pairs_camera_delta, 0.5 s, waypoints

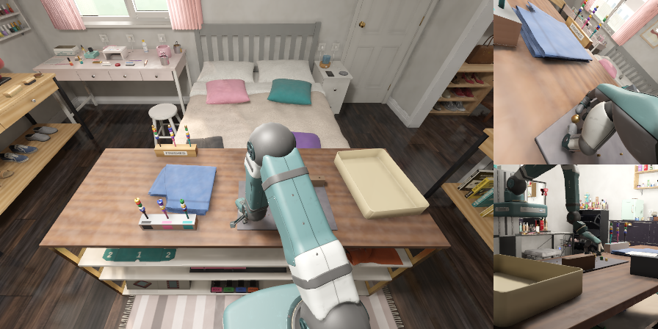R -22 231 972, 0 70 72, -33 -67 66, 13, tips 17 27 106, 18 67 108, 6 44 74. Base. Head -8 47. Camera 1680, 0 -70 -71

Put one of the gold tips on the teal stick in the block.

position x=+0 y=+0 z=+0 rotation rx=+0.0 ry=+0.1 rz=+0.0 grip=-8 thumb thumb_x=+0 thumb_y=+5 thumb_z=+0 index index_x=+1 index_y=-8 index_z=+0 middle middle_x=+0 middle_y=+0 middle_z=+0 | base forward=+0 left=+0 turn_left=+0.0
